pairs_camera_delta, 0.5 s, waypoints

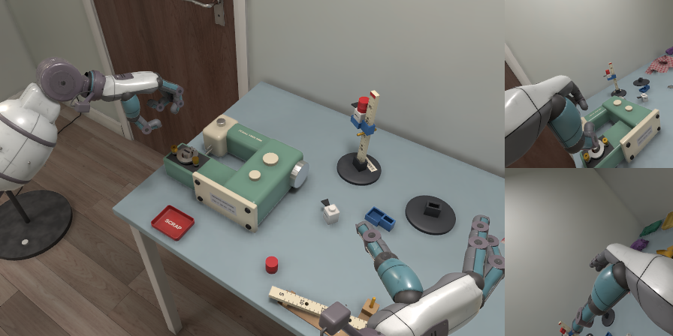R 221 83 578, 12 -61 78, 98 -4 -18, 119, tips 21 -14 152, 30 130 154, 6 130 155. L -201 -116 1058, 46 61 65, -74 66 -10, 18, tips 24 -32 133, 25 -85 135, 9 -54 93. Base. Camera 931, -2 -69 -72

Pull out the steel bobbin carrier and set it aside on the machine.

R: position x=+0 y=+0 z=+0 rotation rx=+0.0 ry=-0.1 rz=-0.1 | L: position x=+23 y=-18 z=+47 rotation rx=+5.9 ry=-1.4 rz=+32.1 thumb thumb_x=+0 thumb_y=+0 thumb_z=+0 index index_x=+0 index_y=+0 index_z=+0 middle middle_x=+0 middle_y=+0 middle_z=+0
